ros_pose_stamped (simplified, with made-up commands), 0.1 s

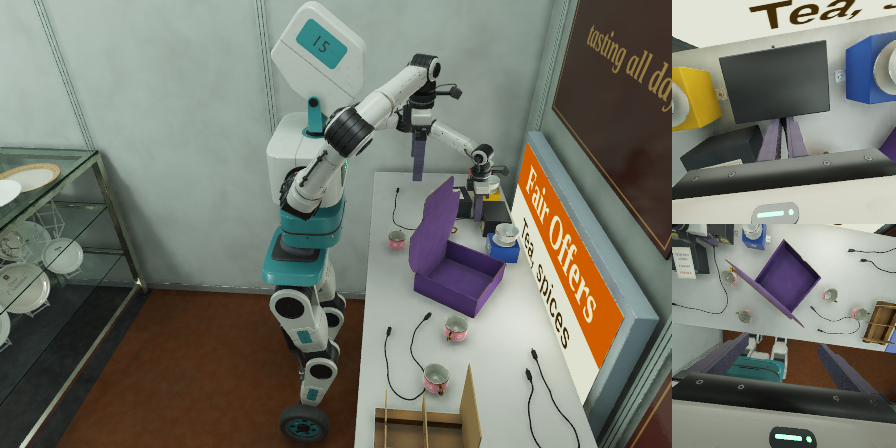R 353 -118 439, 0 0 -100, 0 -100 0, 128. L 617 228 44, 7 0 -100, 0 -100 0, 10. Base. Camera 272 -1260 1030, -10 81 -57, 99 11 -3
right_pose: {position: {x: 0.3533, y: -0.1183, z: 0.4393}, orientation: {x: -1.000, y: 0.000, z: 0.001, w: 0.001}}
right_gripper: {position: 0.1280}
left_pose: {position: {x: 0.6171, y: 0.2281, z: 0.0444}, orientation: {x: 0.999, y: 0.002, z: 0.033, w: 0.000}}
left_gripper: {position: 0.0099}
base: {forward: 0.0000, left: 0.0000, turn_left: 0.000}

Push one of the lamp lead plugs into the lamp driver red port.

right_pose: {position: {x: 0.3531, y: -0.1184, z: 0.4392}, orientation: {x: -1.000, y: 0.000, z: 0.000, w: 0.001}}
left_pose: {position: {x: 0.6177, y: 0.2281, z: 0.0454}, orientation: {x: 0.999, y: 0.002, z: 0.038, w: 0.000}}
left_gripper: {position: 0.0199}
